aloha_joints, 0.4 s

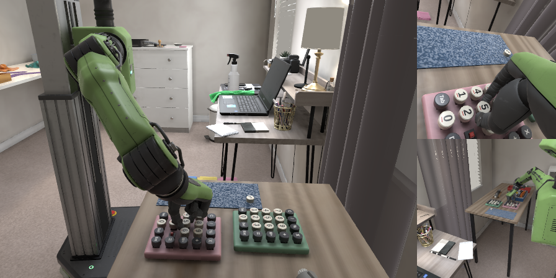R joints -57 101 44 75 72, 328 -621 38, -9 11 -99, 76 65 1, 7, tips 15 31 124, 16 61 125, 7 45 63, -10 43 56. Torso joints 559. Base. Camera 336 -1141 434, 7 93 -37, 100 -7 1
[-1.003, 1.771, 0.771, 1.311, 1.255, 0.07, 0.015, 0.031, 0.124, 0.016, 0.061, 0.125, 0.007, 0.045, 0.063, -0.010, 0.043, 0.056, 0.559, 0.000, 0.000, 0.000]

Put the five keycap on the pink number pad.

[-1.004, 1.770, 0.774, 1.307, 1.253, 0.10, 0.015, 0.028, 0.124, 0.016, 0.063, 0.125, 0.007, 0.045, 0.063, -0.010, 0.043, 0.056, 0.558, 0.000, 0.000, 0.000]
